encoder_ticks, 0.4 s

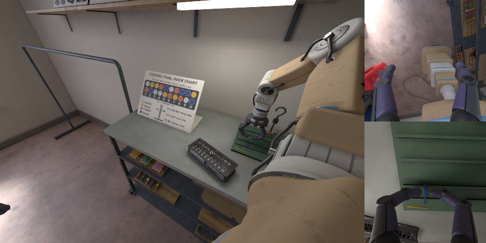R joints -5 120 -45 93 -36 27 -99, 197 -664 860, 0 0 -100, -97 -25 0, 13, tips 0 -15 130, 0 15 130. L joints 140 14 -121 92 -72 45 -107, 400 177 1058, 0 0 -100, 0 -100 0, 126, tips 0 75 146, 0 -74 147. Torso joints 450. Base. Head -45 36. Camera 87 -65 1334, 57 -57 -59, -71 -71 0
1995,3413,1538,3103,1636,2361,926,13,0,-15,130,0,15,130,3639,2203,674,3094,1230,2565,829,126,0,75,146,0,-74,147,450,0,0,2048,1536,2459

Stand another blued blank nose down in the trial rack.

1994,3410,1538,3103,1639,2356,920,13,0,-15,130,0,14,130,3639,2203,674,3094,1230,2565,829,126,0,75,146,0,-74,147,450,0,0,2048,1536,2459
